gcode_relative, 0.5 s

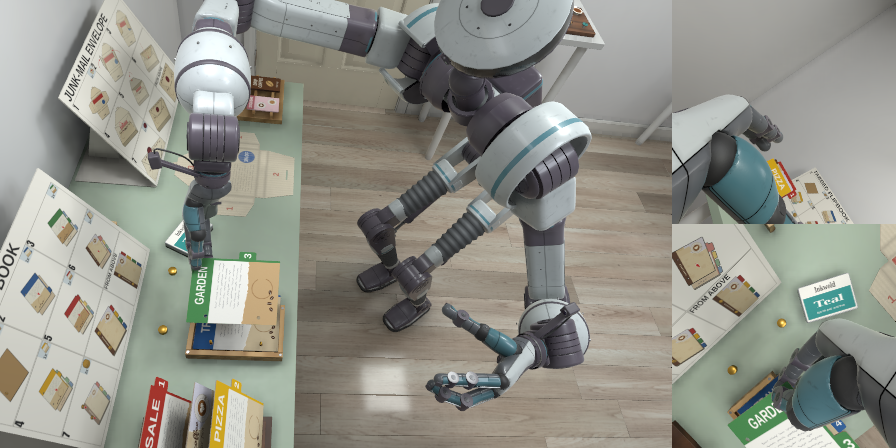R 797 37 942, 30 77 -56, -5 -57 -82, 0, tips 31 66 147, 30 81 156, 5 76 155. L 515 419 1033, 65 -76 8, -75 -65 -13, 119, tips 21 13 152, 30 -130 154, 6 -130 154. Base. Camera 928 509 1773, -41 -42 -81, -84 52 15

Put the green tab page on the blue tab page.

T1 G91 G1 X-10.3 Y-3.5 Z-41.2 A1.0 B5.0 C-0.8 S0.1
